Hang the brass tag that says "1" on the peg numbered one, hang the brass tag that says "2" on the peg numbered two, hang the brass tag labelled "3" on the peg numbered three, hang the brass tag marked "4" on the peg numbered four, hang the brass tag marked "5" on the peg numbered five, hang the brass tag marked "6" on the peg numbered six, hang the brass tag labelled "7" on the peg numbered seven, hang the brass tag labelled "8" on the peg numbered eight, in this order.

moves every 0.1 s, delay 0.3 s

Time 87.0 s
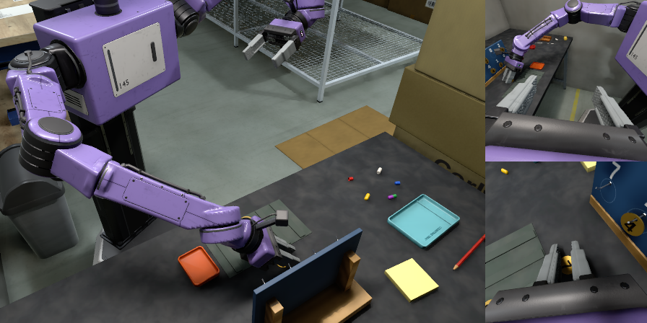C540 R528674373570569515521500402021e415605384 L512605475436537432432514572094e507572585

R471501481500504500500
R472501481500504499500
R471501481500504499500
R471501480500505499500
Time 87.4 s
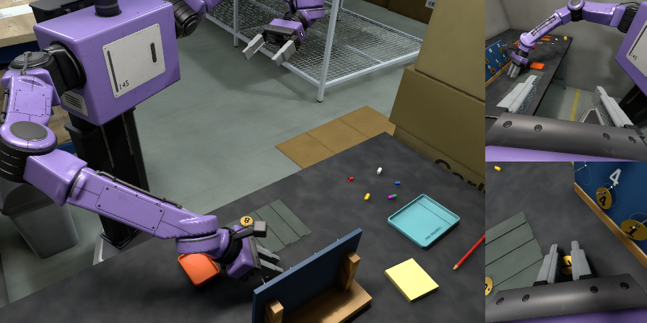C540 R518674366572568513517500401021e405604380 L512605475437537432432514572094e507572585

R470501481500506499500
R470501482500507499500e472497496
R469502482500509500500e472496497
R470501483500509500500e475495498
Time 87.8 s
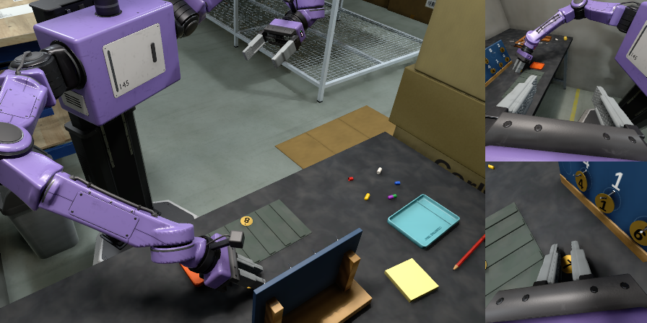C540 R509674360574566509512500401021e396603377 L512605475436537432432514572094e507572585

R469501483500509500500
R469501483500509499500
R469501485500510499500
R469501488500511499500e480480503
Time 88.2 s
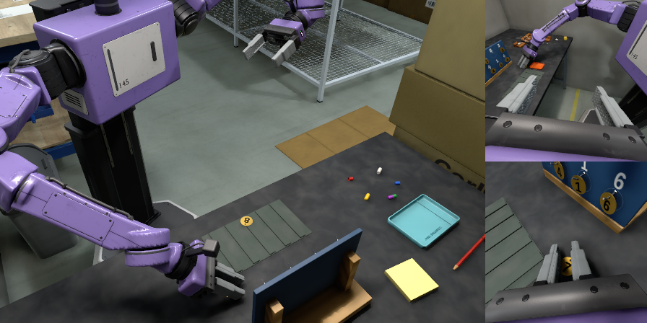C540 R499674354575566501501500400021e386602376 L512605475437537432432514572094e507572585

R468501492500512499500e488472504
R468502496500513500500
R467502499500513500500
R468502502501515502500e515449513
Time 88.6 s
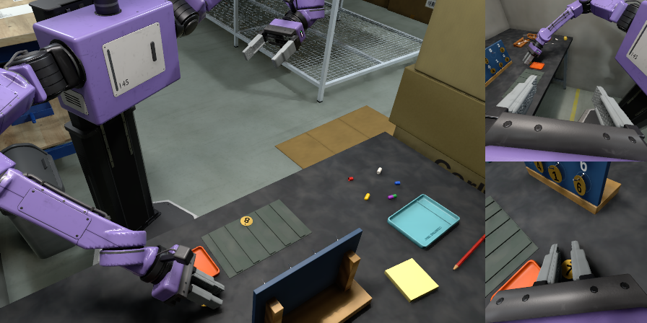C540 R488674349576564492489500401021e378598376 L512605475436537432432514572094e507572585

R469501505501516503500e522449516
R472502508501517504500e529452518
R475502512501517504500e534456521
R478502517501516505500e535460522
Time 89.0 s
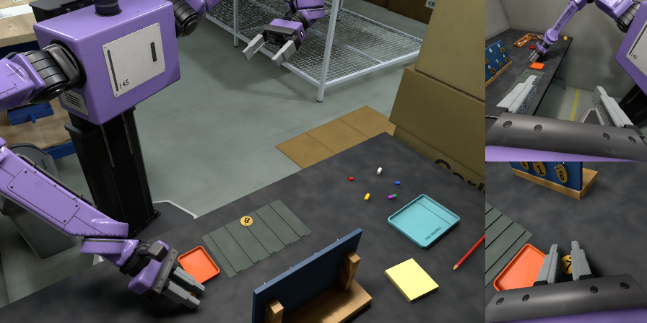C540 R478674350575564480474501404021e377584379 L512605475436537432432514572094e507572585

R478502521501514505500e533466523
R478502525502511506500
R479502526503508506500
R480502527504505506500
